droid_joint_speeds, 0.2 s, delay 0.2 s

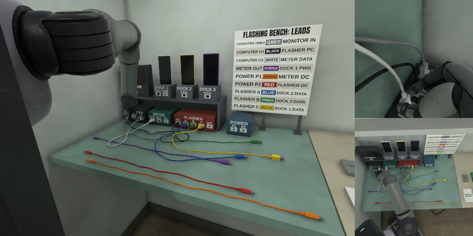R joints 102 13 12 75 -2 24 -77, 657 -198 32, 47 -50 -73, 70 71 -4, 4, tips 13 27 104, 13 49 106, 6 38 53, -8 37 47. Torso joints 810. Base. Camera -330 -268 362, 94 -13 -33, -16 -99 -5

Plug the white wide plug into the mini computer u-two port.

[-0.04, 0.01, 0.01, -0.09, -0.03, -0.06, 0.01, 1.00, 0.000, 0.000, 0.000, 0.000, 0.000, 0.000, 0.000, 0.000, 0.000, 0.000, 0.000, 0.000, 0.000, 0.000, 0.000, 0.00]
